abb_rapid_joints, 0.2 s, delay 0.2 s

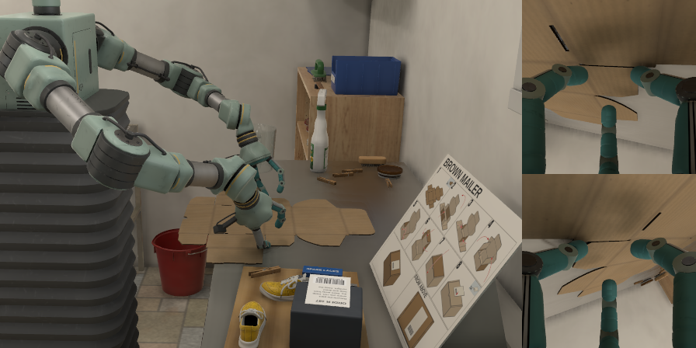R joints 58 45 -83 89 97 -42 -40, 559 -147 913, 30 58 -76, -2 80 60, 50, tips 0 -33 147, 29 17 146, -28 17 147. L joints 61 41 -84 96 72 -60 7, 569 156 908, 38 -30 -87, -26 87 -41, 50, tips 0 33 146, 28 -16 146, -28 -17 147. Torso joints 499. Base. Camera 532 -1518 1487, 1 95 -30, 100 0 2
T_ROB_R: MoveAbsJ [58.4,45.1,-83.0,89.1,97.0,-42.0,-39.6], vmax, fine, tool0;
T_ROB_R: g_MoveTo 49.9;
T_ROB_R: Set_thumb [0.0,-32.7,146.5];
T_ROB_R: Set_index [28.7,16.5,146.4];
T_ROB_R: Set_middle [-28.5,16.9,146.6];
T_ROB_L: MoveAbsJ [61.0,41.1,-84.5,95.6,71.7,-59.8,6.9], vmax, fine, tool0;
T_ROB_L: g_MoveTo 49.5;
T_ROB_L: Set_thumb [0.0,33.1,146.5];
T_ROB_L: Set_index [28.2,-16.2,146.1];
T_ROB_L: Set_middle [-28.2,-16.5,146.5];
Set_torso [498.8];
Set_base [0.0,0.0,0.0];

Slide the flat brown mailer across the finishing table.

T_ROB_R: MoveAbsJ [56.8,47.1,-81.8,90.4,101.3,-42.1,-45.3], vmax, fine, tool0;
T_ROB_R: g_MoveTo 52.3;
T_ROB_R: Set_thumb [0.0,-36.7,147.6];
T_ROB_R: Set_index [29.2,17.1,146.5];
T_ROB_R: Set_middle [-28.2,16.8,146.6];
T_ROB_L: MoveAbsJ [60.5,41.6,-84.8,98.2,71.4,-61.0,8.9], vmax, fine, tool0;
T_ROB_L: g_MoveTo 51.6;
T_ROB_L: Set_thumb [0.0,35.0,146.9];
T_ROB_L: Set_index [28.4,-16.5,146.2];
T_ROB_L: Set_middle [-28.4,-16.5,146.4];
Set_base [-0.1,0.2,0.0];
